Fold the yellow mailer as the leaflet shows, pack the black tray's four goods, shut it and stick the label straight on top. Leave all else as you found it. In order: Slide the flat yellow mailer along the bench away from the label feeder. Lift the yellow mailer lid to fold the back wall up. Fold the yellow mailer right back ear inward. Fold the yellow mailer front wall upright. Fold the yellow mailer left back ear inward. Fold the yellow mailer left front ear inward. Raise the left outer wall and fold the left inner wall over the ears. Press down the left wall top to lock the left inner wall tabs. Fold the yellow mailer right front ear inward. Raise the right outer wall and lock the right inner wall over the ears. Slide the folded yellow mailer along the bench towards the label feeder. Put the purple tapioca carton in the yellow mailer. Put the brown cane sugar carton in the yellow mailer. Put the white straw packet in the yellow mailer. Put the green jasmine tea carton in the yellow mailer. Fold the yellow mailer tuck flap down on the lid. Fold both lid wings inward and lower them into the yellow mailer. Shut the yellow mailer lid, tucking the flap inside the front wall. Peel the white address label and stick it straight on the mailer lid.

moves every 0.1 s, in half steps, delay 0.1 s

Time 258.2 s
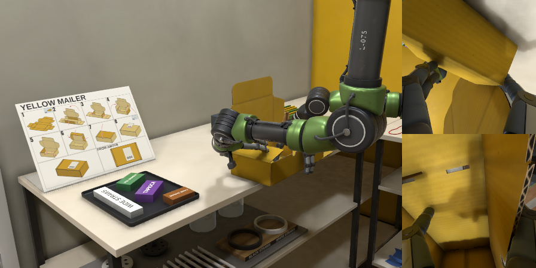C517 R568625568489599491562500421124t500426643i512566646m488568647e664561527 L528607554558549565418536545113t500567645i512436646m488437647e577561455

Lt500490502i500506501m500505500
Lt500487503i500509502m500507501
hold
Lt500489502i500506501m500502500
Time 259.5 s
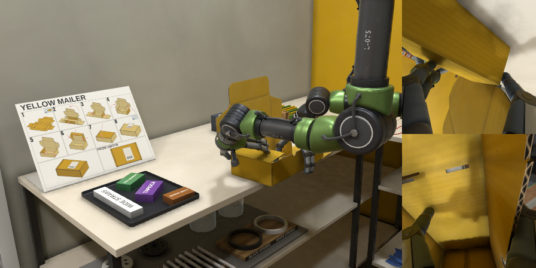C517 R568625568489599491562500422124t500426643i512566646m488568647e664561527 L527608554546559567411532534117t500568645i512433646m488435647e580561453

L491506497474476500500t500485503i500513503m500510502
L496504498477482498500t500477502i500521503m500517502
L502506499480486494500t500474501i500524503m500519502
L505506497481488493500t500484501i500515502m500510501
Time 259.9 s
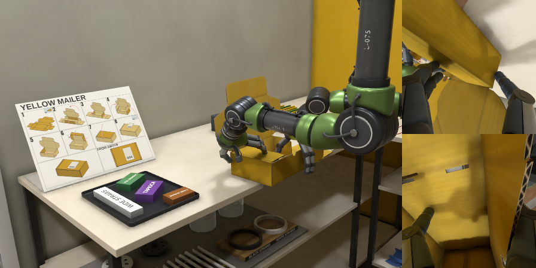C517 R568625568489599491562500422124t500426643i512566646m488568647e664561527 L526609553538568563408536517093t500554648i512442648m488447649e580561453

L508506497483490492500t500489499i500511500m500505499
L511506498483492492500t500496498i500506498m500500498
L511508498483492492500t500501498i500502498m500496498
R503518498 L509508499483490492500t500500499i500504499m500499499
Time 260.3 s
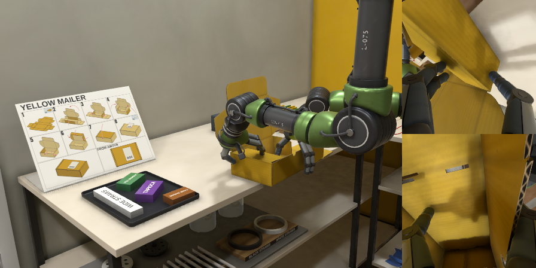C517 R568625568489599491562500421124t500426643i512566646m488568647e664561527 L527610552537572559409540508077t500546646i512451648m488454648e579561453

L508508497483490492500t500497500i500505500m500502499
L508506497482488490500t500498500i500503500m500502499
L509506496482488490500t500500499i500501500m500500499
L509506496479486490500t500503500i500499500m500498500
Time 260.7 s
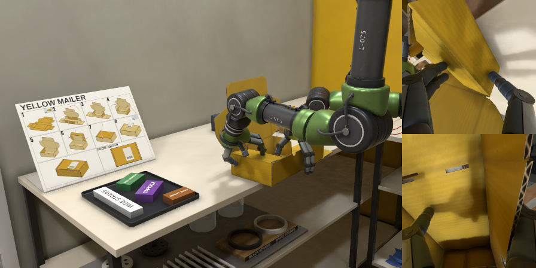C517 R568625568489599491562500421124t500426643i512566646m488568647e664561527 L528610551537575555410544500075t500546646i512453647m488455647e578561455

L511506495479484490500t500499500i500501500m500501500
L509506496477482491500t500499500i500502500m500501500
L508506495477482491500t500496500i500501500m500504500
L509506496477482491500t500495500i500505500m500504500
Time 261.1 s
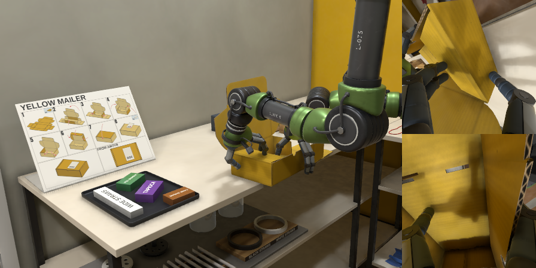C517 R568625568489599491562500421124t500426643i512566646m488568647e664561527 L529611550537579549414549486075t500546646i512453647m488454647e576561457

L511506495476480489500i500504500
L513506494475476490500
L513506491473472491500
L517506489470468493500
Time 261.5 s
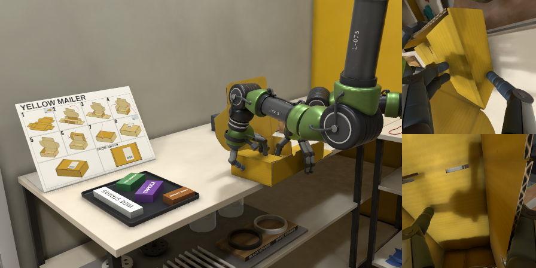C517 R568625568489599491562500421124t500426643i512566646m488568647e664561527 L531612549536583543419551471068t500542646i512456646m488458647e574561460

L517508489470466493500
L518510491474464500500
L516510492479462509500t500495499i500507500m500505500
L516514492486462519500
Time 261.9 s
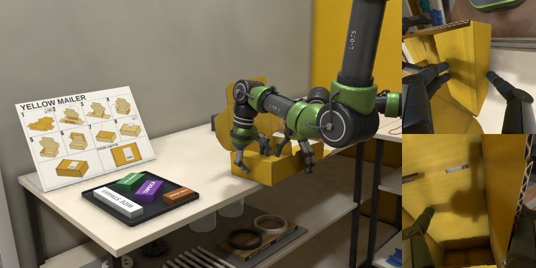C517 R568625568489599491562500421124t500426643i512566646m488568647e664561527 L534613547531588537428547449067t500541646i512456646m488458647e573561462

L515516493491462527500t500495499m500506499
L511522495492470536500t500495500i500506500m500506500
L508526497492480543500t500495500i500506500m500505500
L504526500490488544500i500506500m500505500
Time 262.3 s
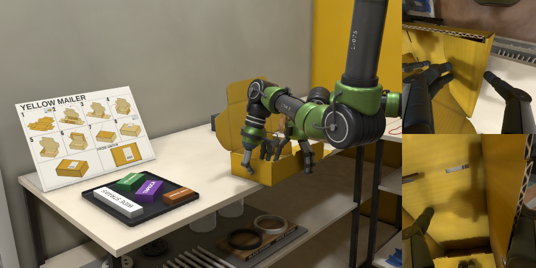C517 R568625568489599491562500421124t500426643i512566646m488568647e664561527 L535615546512593536433534434055t500535645i512462646m488464646e576561460

L503526501490494544500t500496500i500506500m500505500
L500526500490496540500t500496499i500506500m500505499
L499524498492498536500t500495499
L495518496499498520500i500505500m500504500
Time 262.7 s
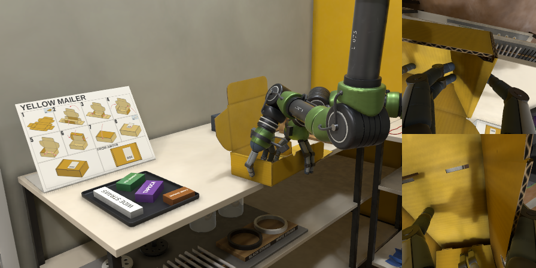C517 R568625568489599491562500422124t500426643i512566646m488568647e664561527 L535619546489594531431515429045t500531645i512467646m488470646e577561458

L493510493506500506500t500497500i500505500
L490506492510500494500t500497500i500505500m500503500
L489502490514500489500t500497500m500503500
L489500490515500486500t500497500i500505500
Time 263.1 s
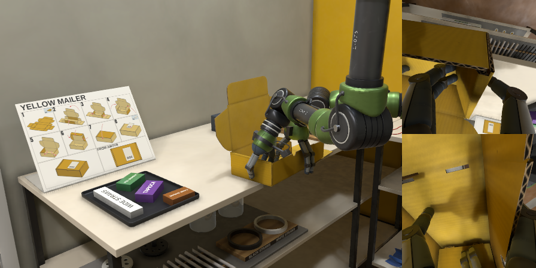C517 R568625568489599491562500422124t500426643i512566646m488568647e664561527 L535620545484593532430513429039t500527644i512470646m488472646e578561456

L489498490515500486500t500497500i500506499m500504499
Lt500496500i500507499m500505499
Lt500495499i500508499m500507499
L496500498t500495499i500508499m500507499
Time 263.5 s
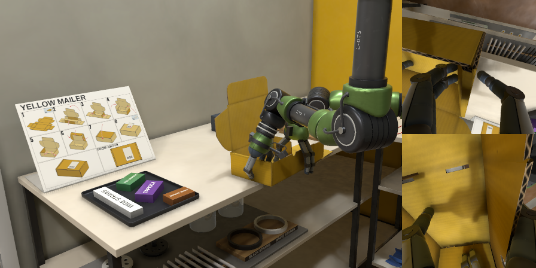C517 R568625568489599491562500422124t500426643i512566646m488568647e664561527 L533620543491591540432523431033t500523644i512472646m488474646e579561453

Lt500494499i500508499m500508499
Lt500494499i500508498m500508498
R498500501500500500500 L498500501t500494498i500509498m500508498
Lt500493498i500509498m500509498
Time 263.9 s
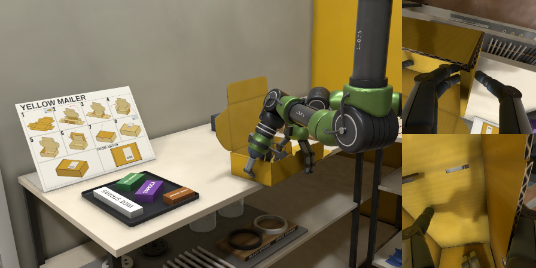C517 R568625568489599491562500422124t500426643i512566646m488568647e664561527 L533620543491591540432524431022t500518643i512478646m488479646e579561452

Lt500492497m500508498
Lt500491497i500507498m500508498
Lt500490497i500508498m500509498
R505504497496500498500 Lt500489497
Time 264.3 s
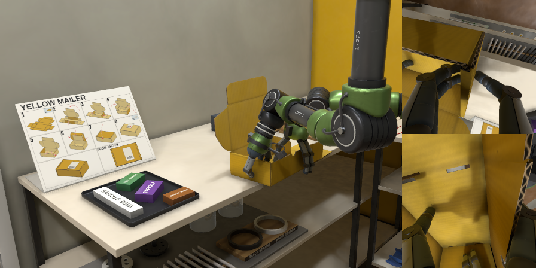C517 R567625568488599492562501422122t500428644i512566646m488568647e664561527 L533620544492591540432524431019t500517643i512481646m488481645e579561452

R507512496493500493500 L502500499t500488496i500509497m500510497
R508518495490500492500 Lt500487495i500511497m500511496
R508520495492500491500t500503502 Lt500486494m500512496
Lt500485494i500512496m500513496
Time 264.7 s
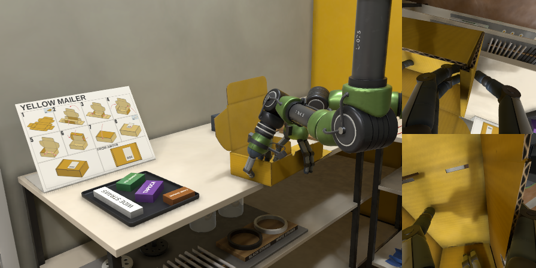C517 R567625568489599490562499422123t500427643i512566646m488568647e664561527 L533620543491591540432524431019t500517643i512481646m488481646e579561453

Rt500505502i500501500
Lt500483493i500513495m500514495
Ri500502500m500501499
Rt500507502 Lt500482492i500515495m500516494
Rt500508503
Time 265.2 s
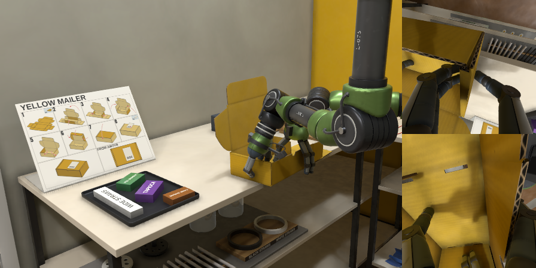C517 R568625568489599491562500422125t500426643i512568646m488567647e664561527 L533620543491591540432524431018t500516643i512481646m488482646e579561453

Rt500509503 Lt500481492i500516495m500517494
Rt500510504 Lt500480491
Rt500511504
Rt500511504
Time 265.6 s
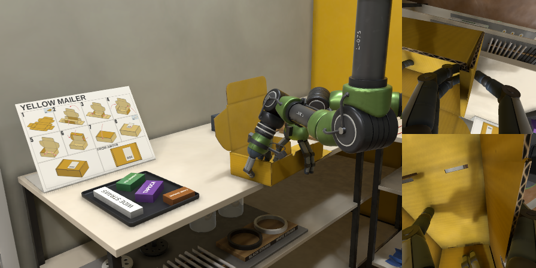C517 R567625568489599492562501422125t500426643i512569646m488568646e664561527 L533620543491591540432524431017t500516643i512482646m488483646e579561453

Rt500512505
R507518496t500513505 Lt500481491i500514494m500515494
Rt500513505 L503502501497500502500t500491497i500506498m500507498
Rt500514505m500500501 L504504502493500507500t500501500i500499500m500499500
Rt500515505 L505506504489500512500t500502500i500498500m500498500
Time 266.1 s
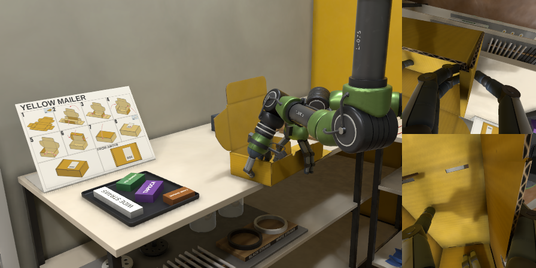C517 R567625568488599492562501422124t500427644i512569646m488568646e664561527 L533620543491591540432524431017t500516643i512482646m488483646e579561453

L505508504485500514500t500503500i500497500m500497500
Rt500516504 L505508504484500515500t500503500i500497500m500497500
Rm500499500 L504508507484500515500t500502500i500498500
Rt500517504m500498500 L504508507484500515500m500498500
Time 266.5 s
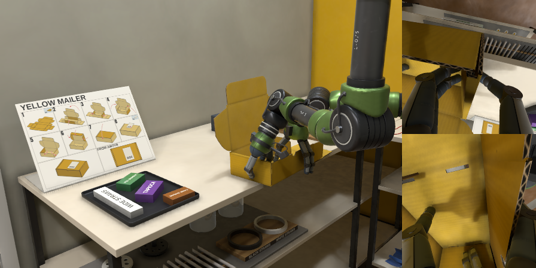C517 R567625568488599492562501422124t500427645i512569646m488569647e664561527 L533621544485593534431515430025t500520644i512478646m488479646e578561455

L503508505484500515500
Rt500517504 L503506505484500515500
Rt500518504 L505506504484500515500t500504501i500499500
Rt500518505 L502504503492500510500m500504500
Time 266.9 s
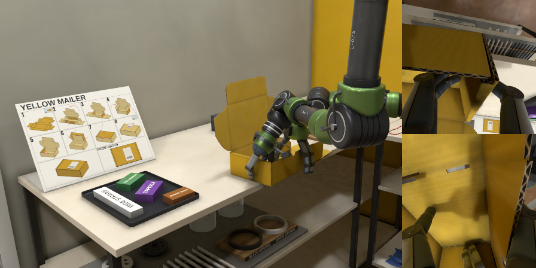C517 R567625568488599492562501422123t500428645i512569646m488568647e664561527 L534622544478594526430503429028t500522644i512476646m488477646e577561459

Rt500519505i500499501 L500500500502500499500
L495496496512500490500t500502501
Rt500519505 L494494494518500484500t500500501m500500501
Rt500520505 L493492493520500483500t500490497i500508498m500507497
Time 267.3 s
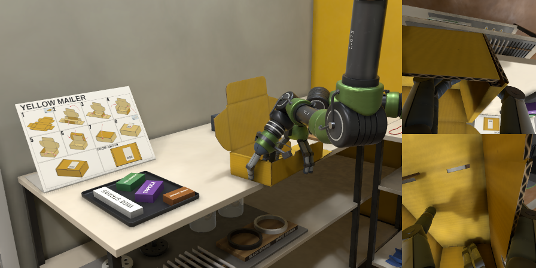C517 R567625568488599492562501422122t500429645i512569647m488568647e664561527 L534622545475594523430499429031t500526645i512476646m488479646e577561460

Rm500501500 L494490494520500480500t500480492i500515495m500515494
L495492492520500480500t500477490i500519494m500520492
Rt500520505 L494490494520500480500t500482492i500514495m500515494
Rt500521505 L495490496516500485500t500482492i500515495m500517494
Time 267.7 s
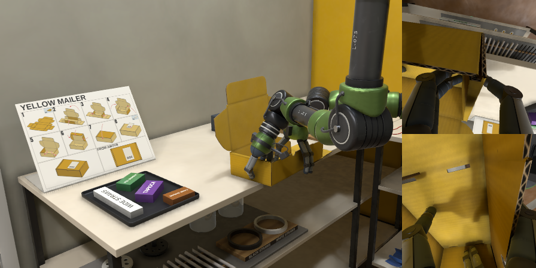C517 R567625568488599492562501422122t500429645i512568647m488568647e664561527 L533622544486593533431515429018t500518642i512482645m488483645e578561455

Rm500499500 L499490498t500482493i500513496m500517494
Ri500500499 L500492500i500512496
Rt500521505 Lt500483494
Lt500483493m500514495
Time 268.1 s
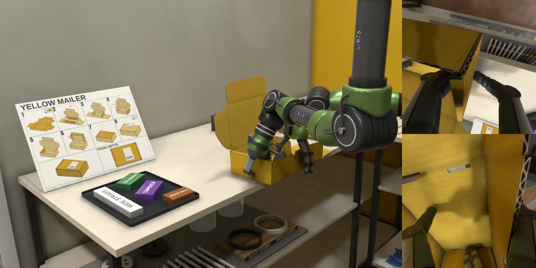C517 R567624568488599492562502422121t500430645i512568647m488568646e664561527 L533621543492591540432524431008t500514642i512489643m488489644e579561452

Rt500521505 Lt500482493i500507498m500514495
Lt500482492i500507497
Rt500521505 Li500508497m500514494
Rt500522505 Lt500482492i500510496m500514494
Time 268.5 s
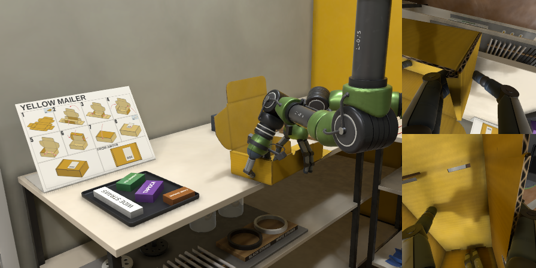C517 R567624568488599492562502422121t500430645i512568646m488568646e664561527 L533621543492591540432524431004t500513642i512492643m488491645e579561452

hold
Ri500500501
Rm500499501 Lt500481491
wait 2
Rt500522505 L502496503494500509500
L502498503485500517500
Ri500499500 L502498503479500523500
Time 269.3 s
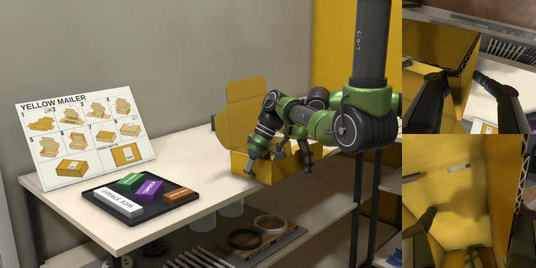C517 R567624568488599492562502421121t500430645i512568647m488568647e664561527 L533621543491592539432523431004t500513643i512492643m488491645e579561452

Rm500499500 L502500503476500525500i500510495
L502504503476500522500t500481491i500512494
Rt500522505 L501510502480500520500
L501516502483500518500
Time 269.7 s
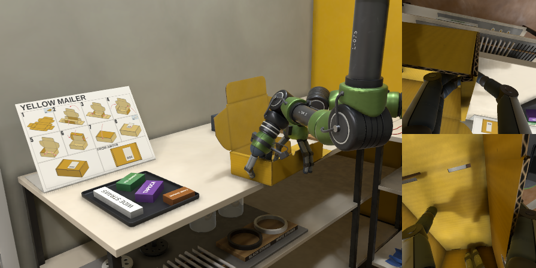C517 R567624569488599492562502422120t500430645i512568647m488568647e664561527 L533622543481594529430507429004t500513643i512492643m488492645e578561456

Rt500522505 L501518502485500517500
hold
Rt500523505i500501500 L500516500
L500516500495500503500
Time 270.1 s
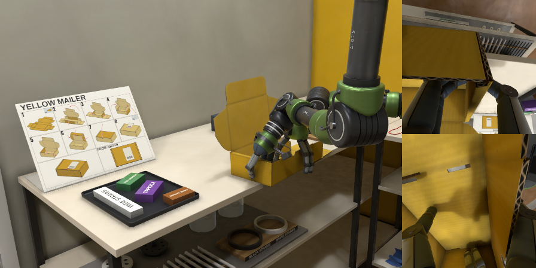C517 R567624568488599492562501422120t500430645i512568647m488568647e664561527 L533622543472594521430495429003t500513643i512492643m488493644e577561460

Rm500501500 Lt500480491m500511496
L499516498497500499500
hold
Lt500480490i500511496m500514494
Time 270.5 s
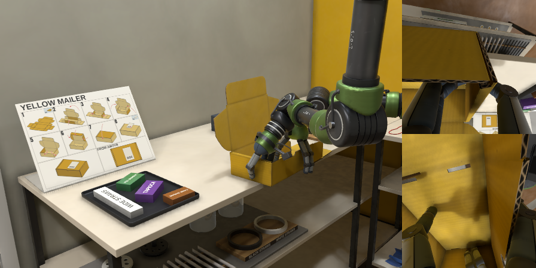C517 R567624568488599492562501422121t500430646i512569647m488568647e664561527 L533622543470593520430493429003t500513643i512492642m488493644e577561461

hold
R509520492t500518506i500504500m500504500
R508510495t500516507i500505500m500506500 L499514498501500497500
R508500497t500515507m500506500 L499512498502500496500
R504492500489498490500t500514506m500504500 L499510498503500493500
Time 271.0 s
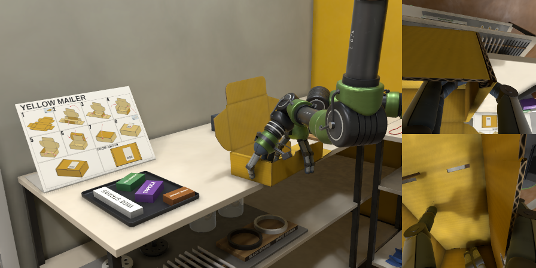C517 R567624568488599492562501422126t500430647i512573647m488574646e664561527 L533622543471593520430494428003t500513643i512492642m488493644e577561461

R503480501t500513505 L499510498503500493500
R504456500t500510503 L499508498505500492500
R505430497t500503498i500496500m500498500 L499508498506500494500
R502402496494502499500t500500495i500488500m500497500
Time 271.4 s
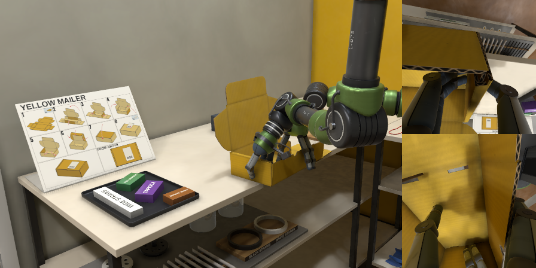C517 R568620568491599488563496422118t500441652i512574647m488577646e663561528 L533622543474594523430498428003t500513643i512492643m488492644e577561460

R501394494491504501500t500497494
R494414499477514505500t500501496i500490499m500499500
R486446504464524511500t500506498i500490499
R478470510452534514500t500510499i500489500
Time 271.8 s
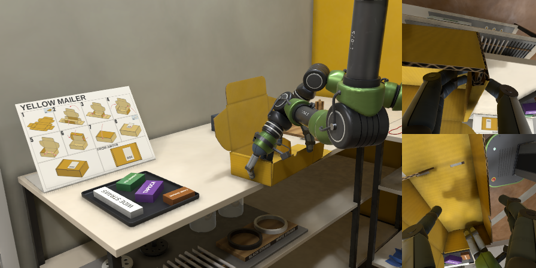C517 R568607568490598485561494421111t500439646i512561647m488574647e662561528 L533622543475594524430500428003t500513643i512492643m488492644e577561459

R473480510447538517500t500511500i500488500
R469480508444538517500t500512500i500487500
R470478505444538517500t500511500i500488500
R466476503445538514500t500509499i500494500m500490502
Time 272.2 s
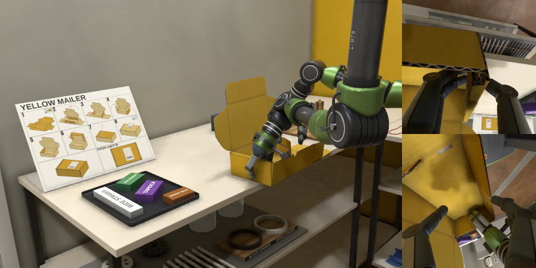C517 R563602569476588460545474415089t500453646i512546646m488574647e657561530 L533622543475594524430500428003t500513643i512492643m488492644e577561459

R466476498444538512500t500502500m500497500
R460476497444540510500t500501500i500498500m500490499
R458478494443540508500m500491499
R453478494444540505500t500501500m500490499
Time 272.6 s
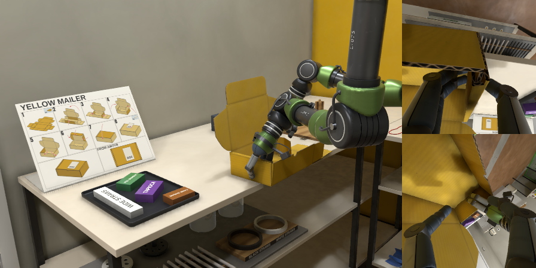C517 R557598568460571442530451418077t500458645i512541647m488565647e653561534 L533622543475594524430500428003t500513643i512492643m488492644e577561459

R450478492444540505500m500489500
R444478491444542502500m500489500
R440478488444542502500m500488500
R438478485445542500500m500488500
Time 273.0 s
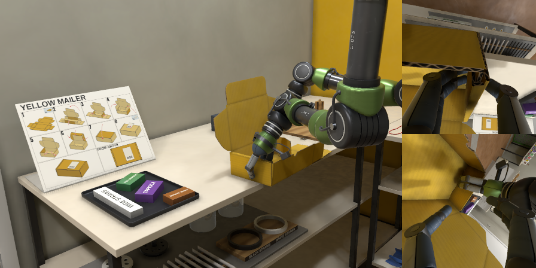C517 R549594567445552434515429432070t500459645i512540647m488552647e649560537 L532622543475594524430500428003t500513643i512492643m488492644e577561459

R433478481447540499500t500502500i500498500m500499500
R428482470451536498500t500513498i500490499m500494500
R422488457457532497500t500500501i500499500m500497500
R418498439t500497500i500502500m500495500
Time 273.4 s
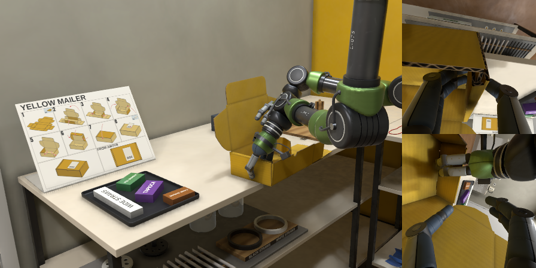C517 R538591564432534435502412452057t500465645i512535646m488544647e646560539 L532622543475594524430500428003t500513643i512492643m488492644e577561459

R415508424484512498500m500496500
R420520420t500497500
R431526430
R454530451
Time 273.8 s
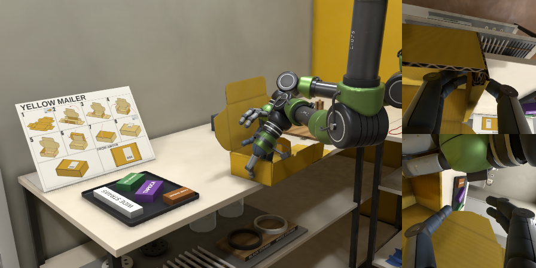C517 R525592553427528437498408461063t500460645i512539646m488540647e641559539 L532622543475594524430500428003t500513643i512492643m488492644e577561459

R475528473
R491528489
R498528497
R502528499
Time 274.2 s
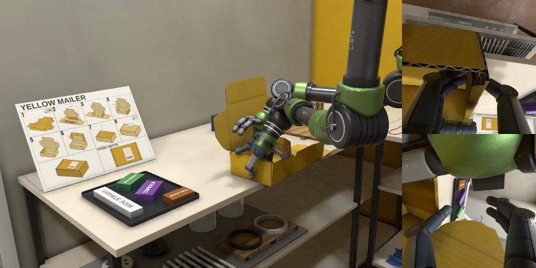C517 R521597548427528437498408461063t500460645i512539646m488539647e639558539 L532622543475594524430500428003t500513643i512492643m488492644e577561459

R502530499
R502534496t500495500
R501536494t500491501
R501532494t500486501
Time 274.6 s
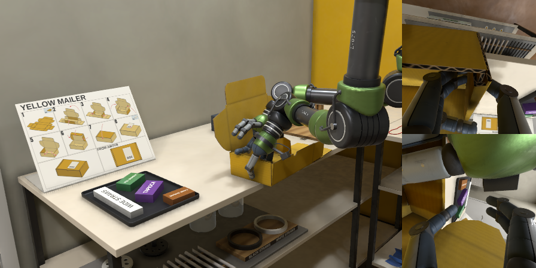C517 R521599549427528438499408460051t500471644i512539646m488539647e638558539 L532622543475594524430500428003t500513643i512492643m488492644e577561459

Rt500481502
Rt500476502
Rt500472502 Lt500481491i500512495m500515493
Rt500469502
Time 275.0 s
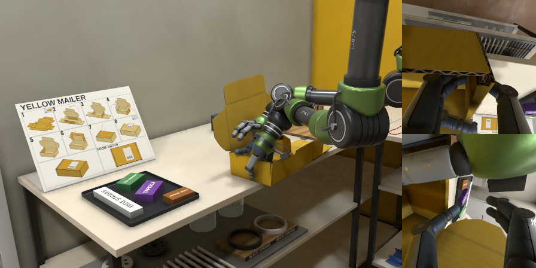C517 R520600549427529438499409459048t500474643i512539646m488539647e638558539 L532622543475594524430500428004t500513643i512492643m488492644e577561459

Rt500467501
Rt500464500
R504524495t500462499
Rt500460498
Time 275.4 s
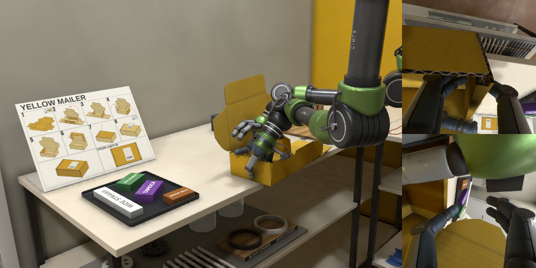C517 R520599549427529438499409459051t500471644i512539646m488539647e638558539 L532622543475594524430500428004t500513643i512492643m488492645e577561459

Rt500459498
Rt500458497
Rt500458496
hold
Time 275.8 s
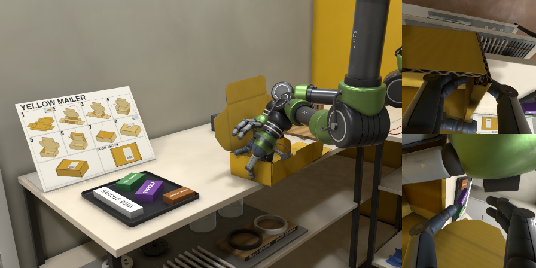C517 R521599549427529439499409459054t500468645i512539646m488539647e638558539 L533622543475594524430500428004t500513643i512492643m488492645e577561459

hold
hold
hold
hold
hold
Lt500482492i500513494m500516492
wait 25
Li500514493
hold
hold
hold
hold
hold
hold
R502516496 Lt500483493m500517491
R502498499494496499500
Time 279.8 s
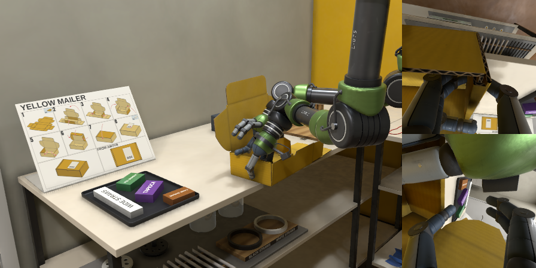C517 R521599549427529439498409458055t500467645i512539646m488539647e638558539 L533622543475594524430500428004t500513643i512492643m488492645e577561459

R502482499
R503472505
R519468521
R538472540t500478496
